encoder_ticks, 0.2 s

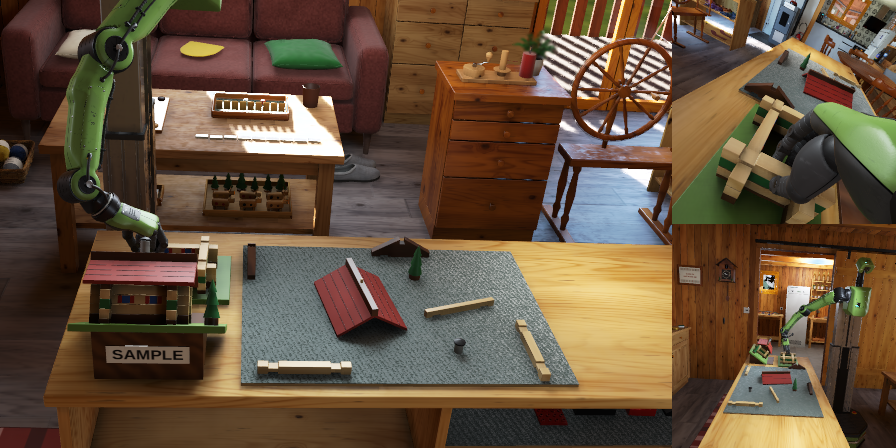R joints -53 48 38 61 55, -7 -558 76, 10 17 -98, 99 -2 10, 14, tips 15 32 124, 24 61 125, 6 61 125, -10 43 56. Torso joints 888. Base. Camera 193 -2123 1036, 11 87 -49, 99 -9 8
1442,2598,2482,2747,2669,14,15,32,124,24,61,125,6,61,125,-10,43,56,888,0,0,2048

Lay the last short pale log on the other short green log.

1438,2600,2492,2733,2663,0,16,44,121,23,54,123,6,56,123,-10,43,56,888,0,0,2048
